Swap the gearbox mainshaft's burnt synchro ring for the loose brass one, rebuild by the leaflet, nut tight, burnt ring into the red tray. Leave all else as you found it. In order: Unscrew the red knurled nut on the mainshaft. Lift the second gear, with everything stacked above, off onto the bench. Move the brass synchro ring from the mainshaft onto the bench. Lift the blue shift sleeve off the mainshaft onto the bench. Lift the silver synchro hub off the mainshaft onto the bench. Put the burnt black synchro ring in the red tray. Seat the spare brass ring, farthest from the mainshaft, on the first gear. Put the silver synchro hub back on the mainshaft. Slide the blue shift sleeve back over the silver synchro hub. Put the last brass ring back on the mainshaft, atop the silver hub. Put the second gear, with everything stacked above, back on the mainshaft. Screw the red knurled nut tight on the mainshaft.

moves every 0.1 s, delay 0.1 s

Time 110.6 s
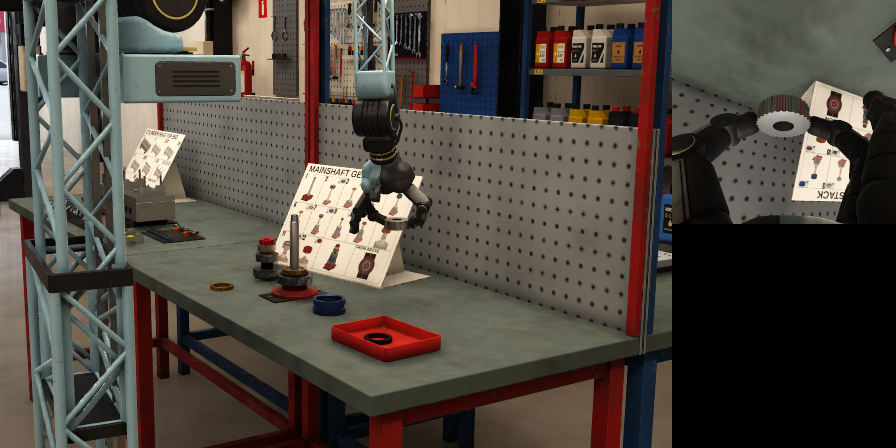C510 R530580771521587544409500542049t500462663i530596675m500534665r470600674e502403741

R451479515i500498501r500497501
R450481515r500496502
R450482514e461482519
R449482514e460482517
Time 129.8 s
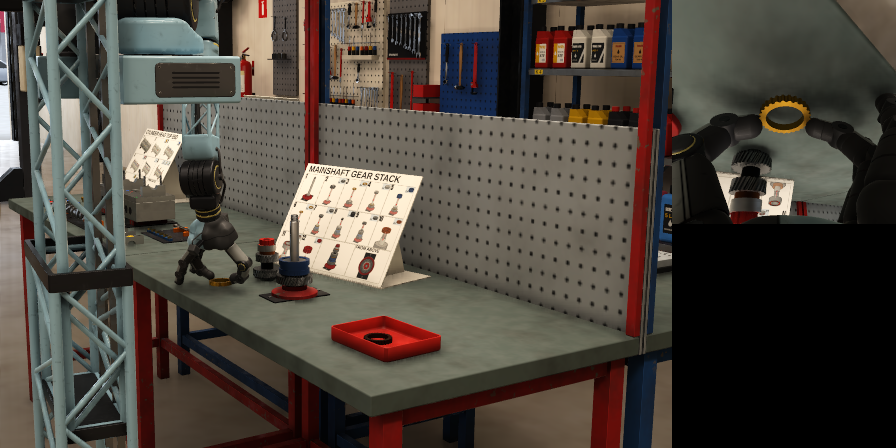C510 R429623803512594532410497543046t500464658i530606670m500534661r470601674e418442794

R500451500i500493504r500496502
R502445499499500499500i500494503
R504444498i500495503r500498501
R513449495
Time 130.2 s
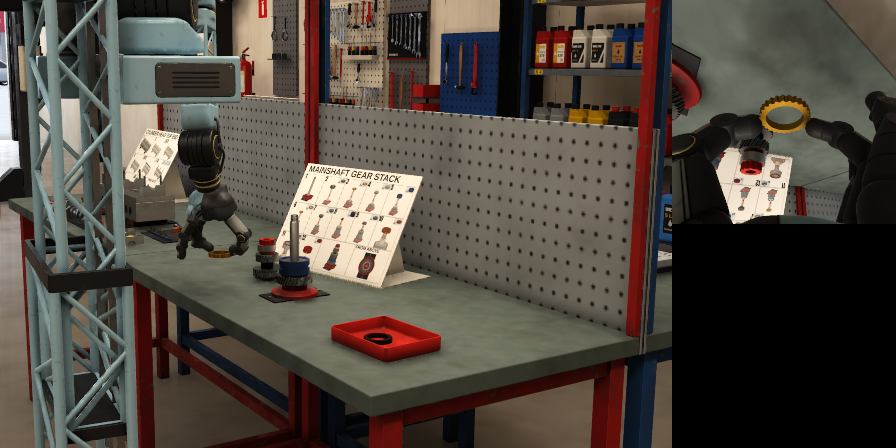C510 R429605803513594532409498542046t500464658i530598674m500534661r470597676e417425789

R527457490e525457481
R540466486e538466482
R547473483e544473483
R548477482e544477481
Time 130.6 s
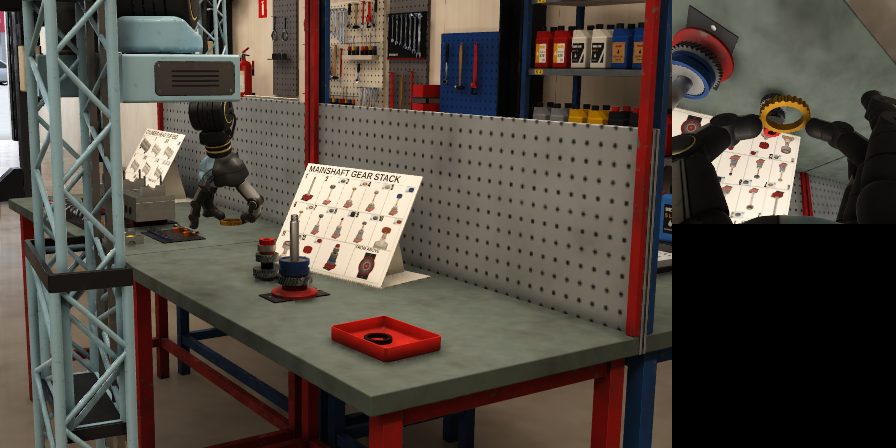C510 R441586799513594532409498542046t500464658i530595676m500534661r470596676e430404779

R548476482500500499500e544477479
R549477482
R548478482
R542485484499500500500
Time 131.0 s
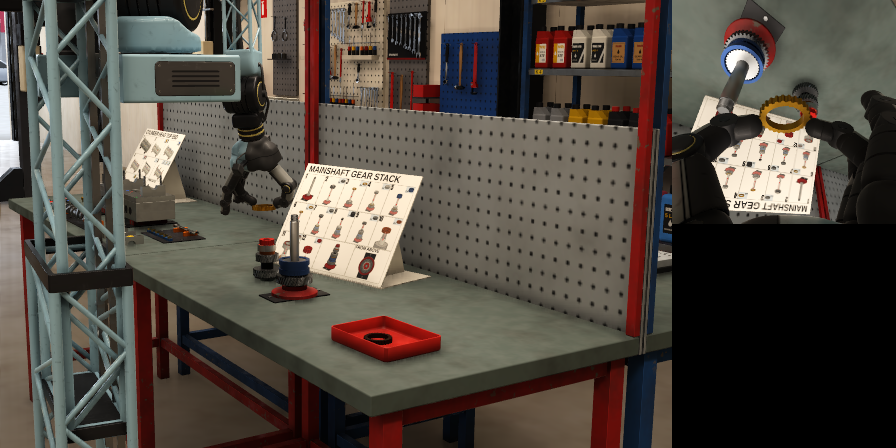C510 R462576791514594532409499542046t500464658i530595676m500534661r470596676e448394770

R533496487
R521506492
R511513497
R503512499500500499500
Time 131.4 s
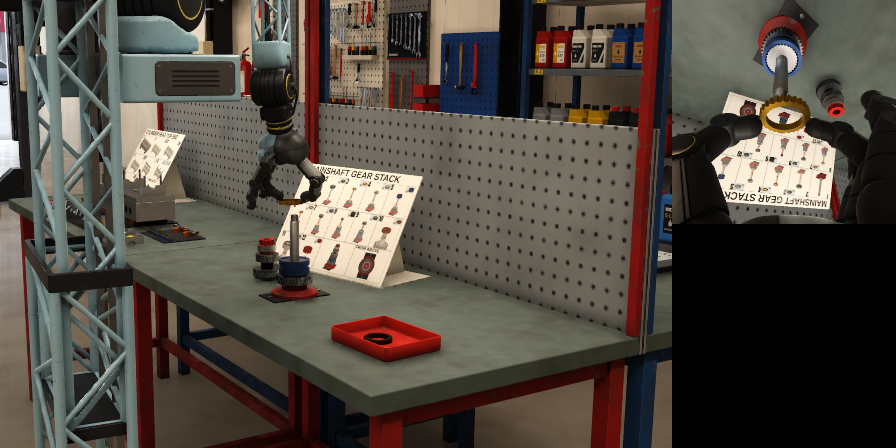C510 R474575787514594531409499542046t500464658i530595676m500534661r470596676e458395767

hold
hold
hold
hold
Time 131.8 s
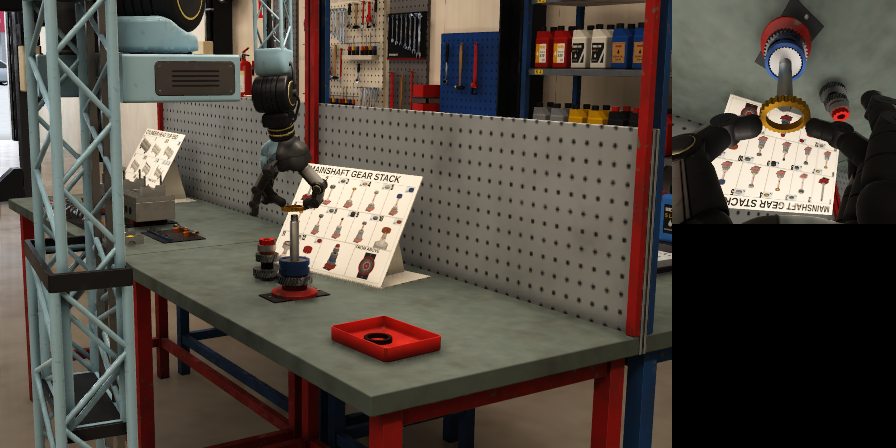C510 R474577787515594531409500542046t500464658i530595676m500534661r470596676e457397768

R501506501
R501513501500501500500
R501526501
R500538500
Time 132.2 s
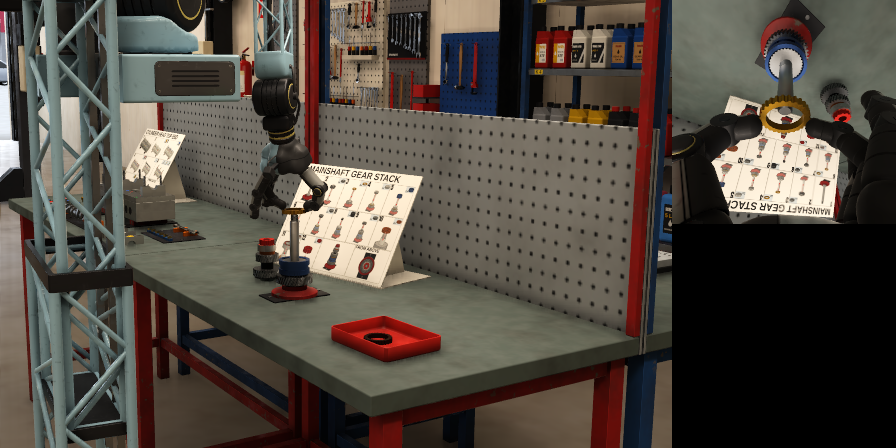C510 R475580787515594531409500543046t500464658i530595676m500534661r470596676e458400770

R500546500
R500547499
R500539499e510541514
R500528499e510530508
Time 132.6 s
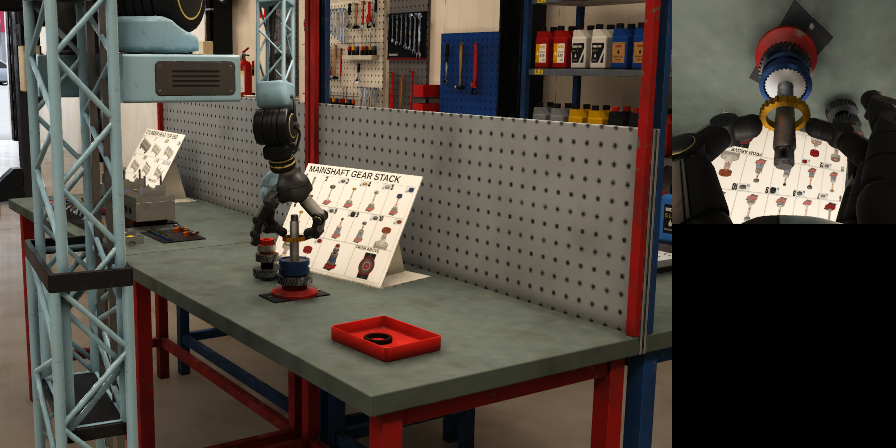C510 R475600787515594531410500543046t500464658i530595676m500534661r470596676e461422780

R500518499e506519505
R500512500e500513505
R499506500
hold
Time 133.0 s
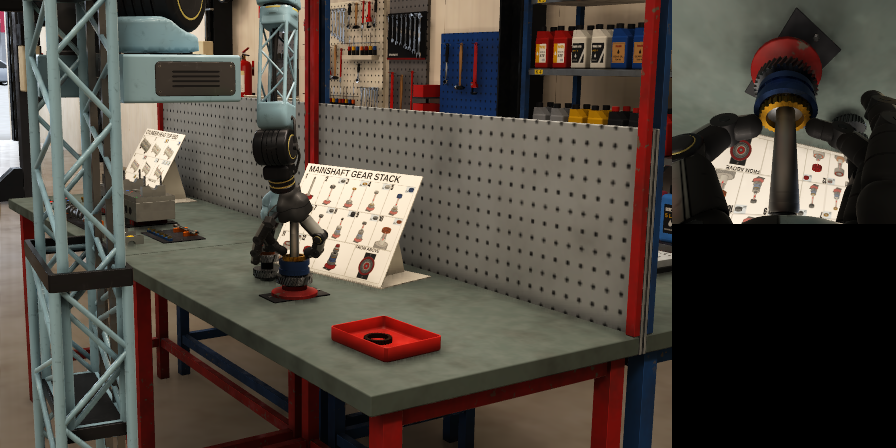C510 R475607787515594531410500543046t500464658i530595676m500534660r470596676e462428782

hold
hold
Rt500504499m500495499
R500499499t500501500m500499500
Rt500499501m500501500
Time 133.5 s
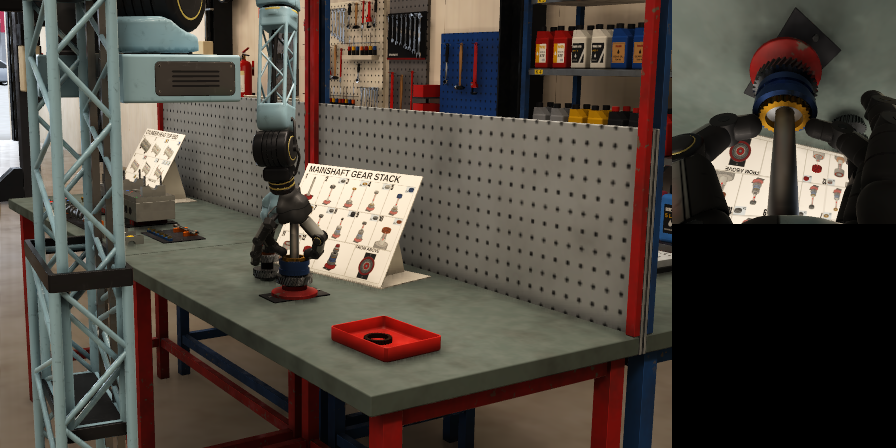C510 R475607787515594531410500543047t500464659i530595676m500533660r470596676e462428782

R500498500t500499502
R500495500t500498503m500502501
R500491500t500497504i500508496m500504505r500508496
R500487500t500496506i500517491m500505507r500517490
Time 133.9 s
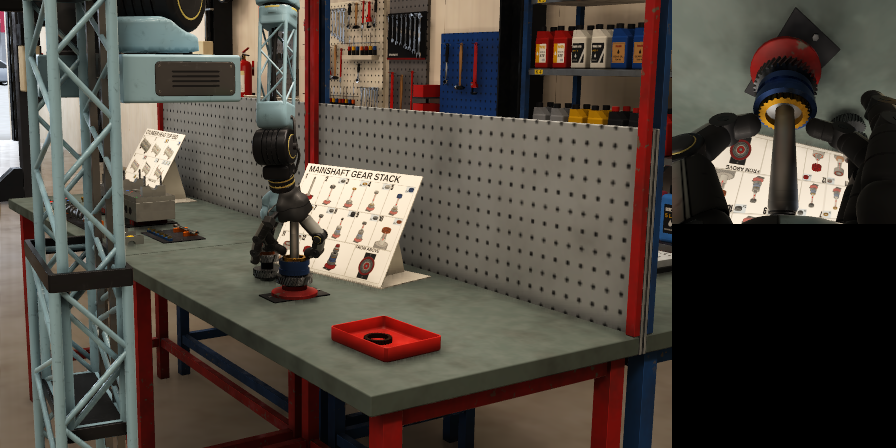C510 R475605787515594531410500543051t500462662i530597675m500536662r470597675e462426782

R500486500t500498503i500519489r500517490
R500491500i500515490r500516489
Ri500510493r500513490
Ri500508493r500510492
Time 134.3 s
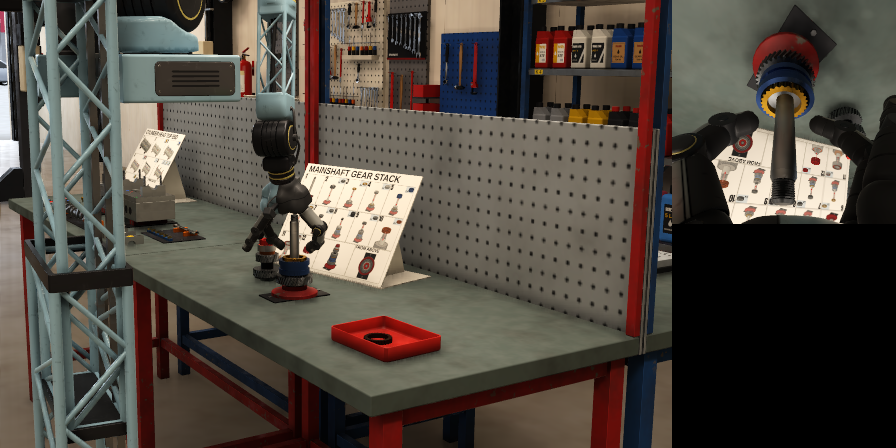C510 R475602787515594531410500543057t500459666i530618663m500540667r470618662e461422780

Rt500499499i500506494
Rt500499500i500504496
Rt500492506i500500499m500507505r500496504
Rt500476512i500494504m500523511r500485511
Rt500464512i500484510m500539511r500474517
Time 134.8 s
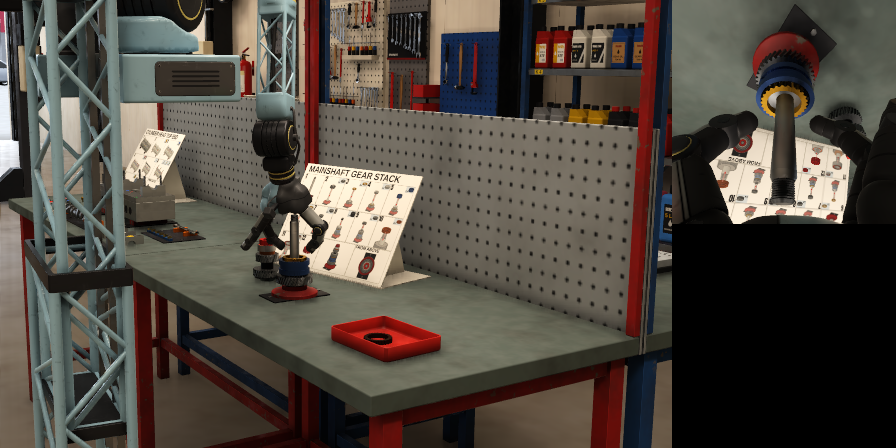C510 R475602787515594531410500543067t500454669i530616664m500544671r470621660e461422780

Rt500458505i500478512m500536506r500473516
Rt500471500i500484508r500481510
Ri500493502m500512498r500490504
Rt500494498i500501497
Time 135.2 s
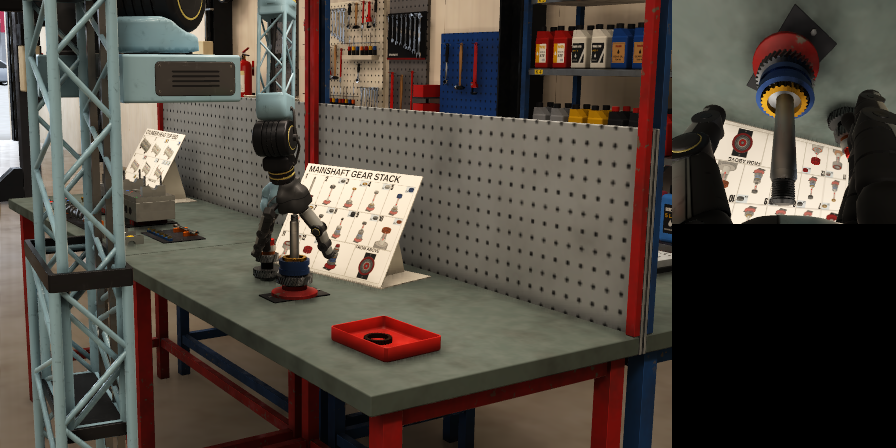C510 R475602787515594531410500543148t500413678i530590680m500584680r470594677e461422780

Rt500498499i500503497m500504499
R500498499t500500499i500501496m500499499r500499500
R500493499t500504500i500498498m500495500r500495500
R500486500t500507500i500494499m500491500r500492500
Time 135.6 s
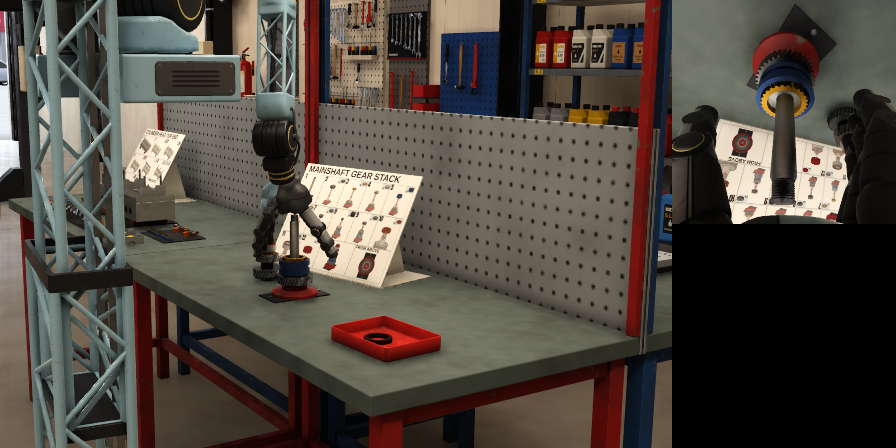C510 R475602787515594531410500543152t500408676i530588679m500589678r470590678e461422780

R499476503t500510500i500491500m500490500r500490500
R497469508499500501500t500510500i500490500m500490500r500490500
R491474519496500502500t500509500i500490500m500490500r500490500
R486486530493500503500t500507500i500490500m500490500r500490500
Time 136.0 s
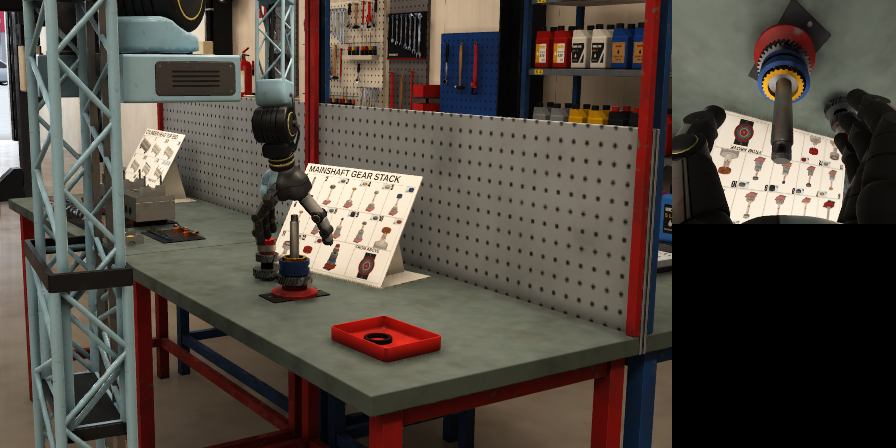C510 R474591789514594530410500543132t500420677i530576679m500575678r470576678e458409776

R481500542491500504500t500506500i500490500m500490500r500490500
R479508549489500505500t500506499i500489500m500489500r500489500
R479512551488500506500t500507499i500489500m500489500r500489500
R478511550488500506500t500508499i500489500m500490500r500489500
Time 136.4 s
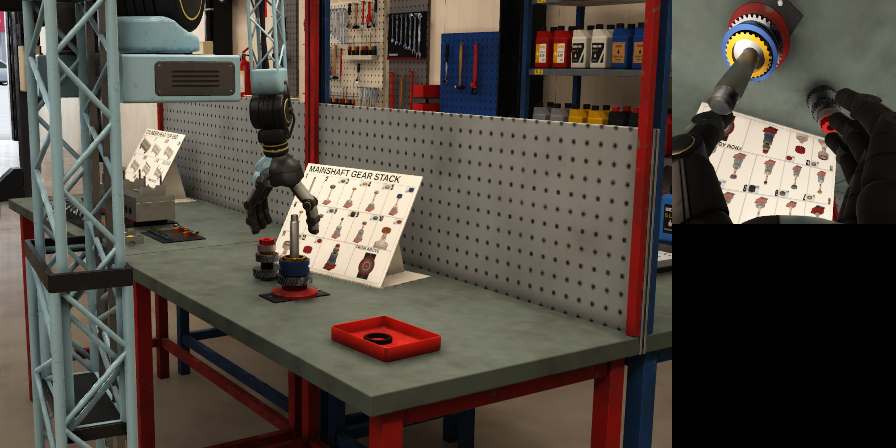C510 R465591807508598517410500543111t500428676i530563678m500562678r470563678e450410779

R480510545489500506500t500509500i500496500m500496500r500496500
R482509540491500505500t500509500i500496500m500496500r500496500
R489508527494500503500t500510500i500497500r500497500
R494507515497500502500t500502500m500497500
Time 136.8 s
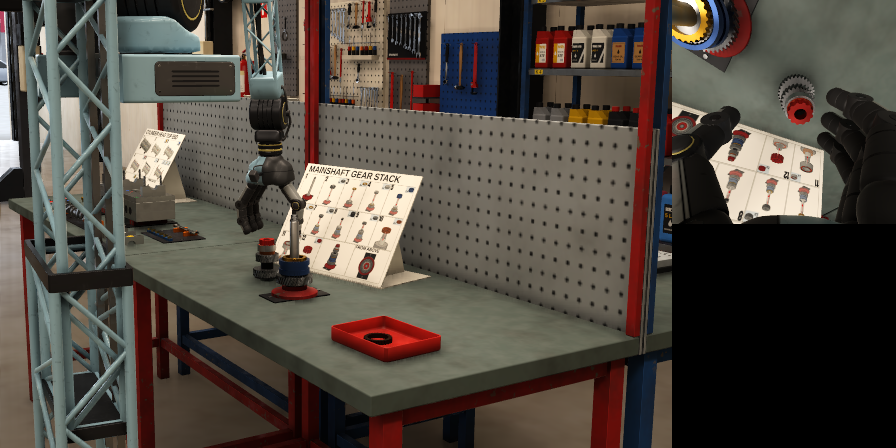C510 R457596824501600502410500543094t500438676i530556678m500555678r470556678e448419783

R498505505t500512500i500491500m500492500r500491500
R500502501500500501500t500501500i500499500m500500499r500499500
Rt500503500m500502500
hold
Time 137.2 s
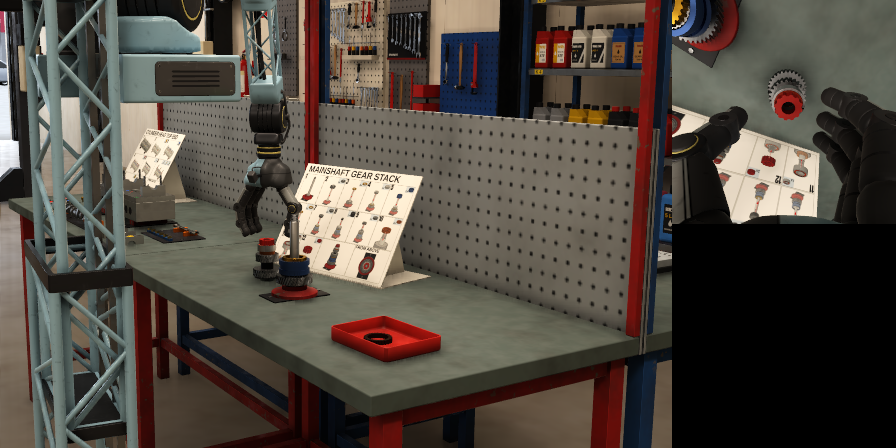C510 R456597827500600500410500543083t500444676i530551678m500551678r470551678e449421784

Rr500502500
R500505499
R499511499
R499522498
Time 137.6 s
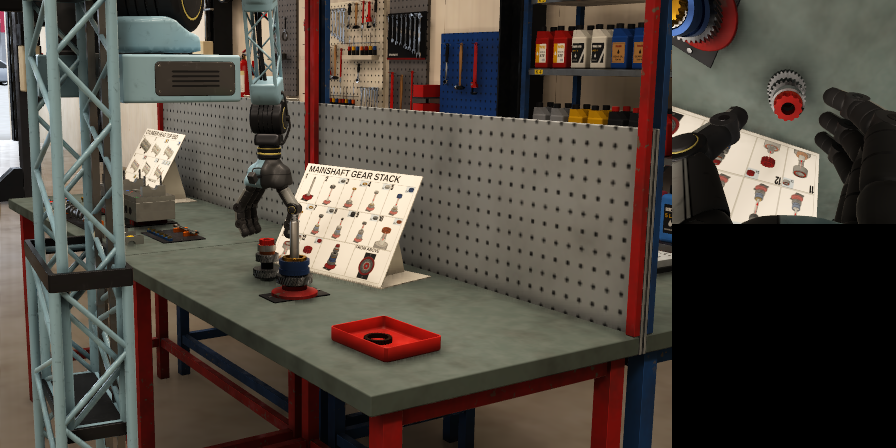C510 R456600827500600500410500543086t500444676i530553678m500553678r470553678e449423785

R498531498
R498541498
R499543499e495538512
R500537499e495534510
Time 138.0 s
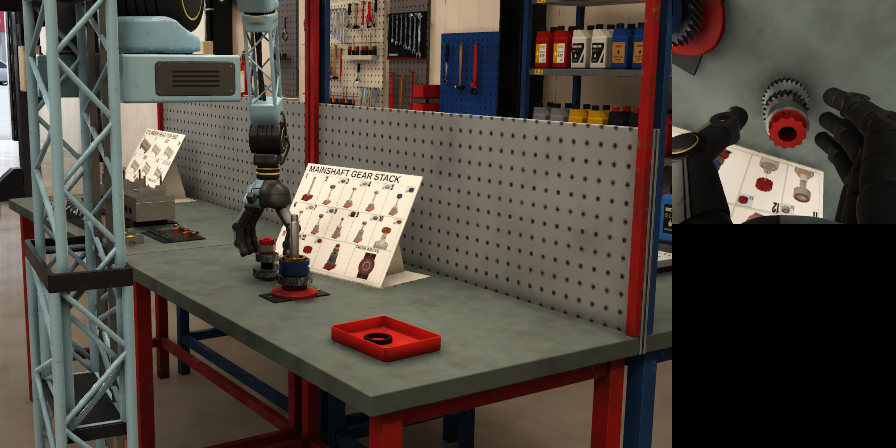C510 R455615826499600500410500543086t500444676i530553678m500553678r470553678e449437789

R499528499t500501500i500499500m500498500r500499500e498525506
R500519500t500504500i500495500m500495500r500495500e501517503
R500512500e501512502
R500506500t500504500i500495500m500495500r500495500e499505501
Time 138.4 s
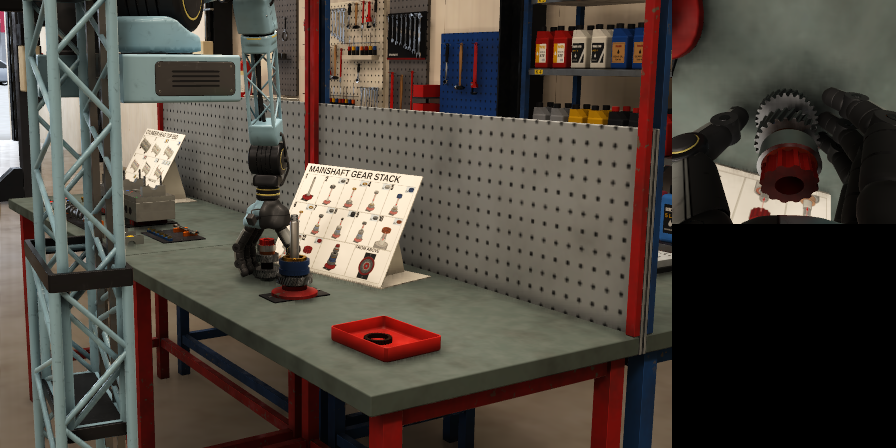C510 R455624826500600500410500543081t500446676i530550678m500550678r470551678e448444791

Rt500504500i500496500m500496500r500496500e500501500
Rt500504500
hold
Rt500513498i500493499m500493499r500493499
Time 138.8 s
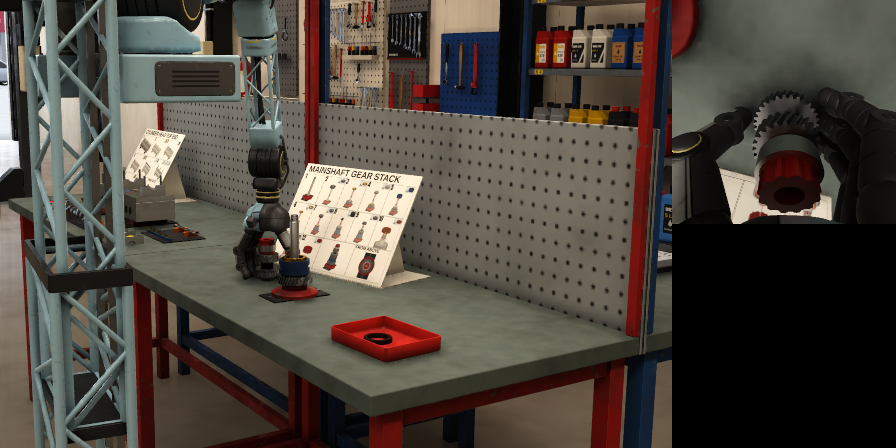C510 R455625826500600500410500543074t500450676i530546678m500547678r470546678e448446791

Rt500524495i500488498m500486498r500488498
Rt500530492i500485497m500482497r500485497
Rt500525493
Rt500530492i500485498m500473496r500486498
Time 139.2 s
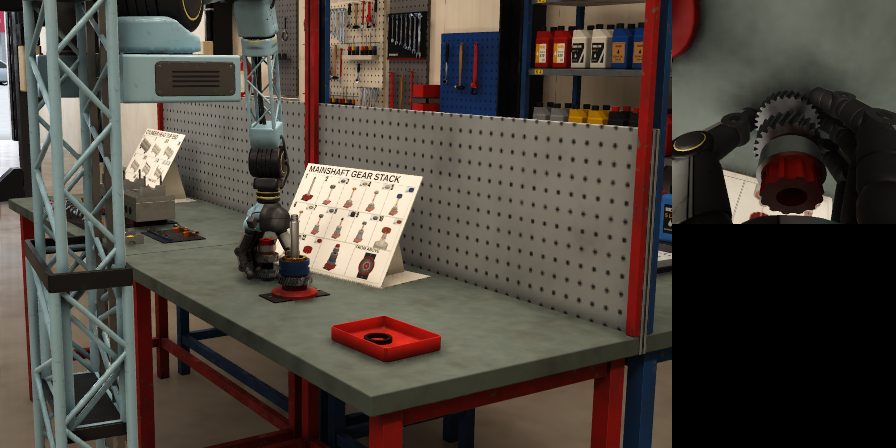C510 R455625826499600500410499543064t500460675i530536677m500547678r470536676e449446791

hold
Rt500530491i500487498m500472495
Rm500473495r500489498
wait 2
R500495500
R500491500
R500484500500500499500
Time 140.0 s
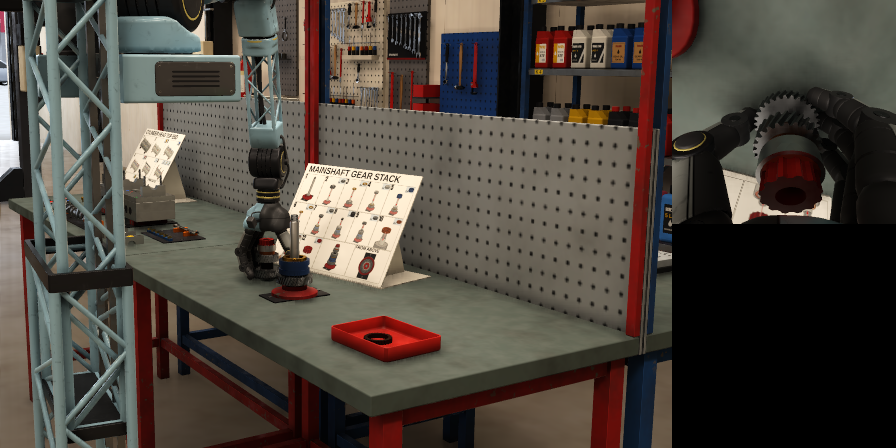C510 R455625826499600500410499543064t500459675i530534677m500546678r470534677e448445791

R500477500
R500464500
R501456499
R501449498
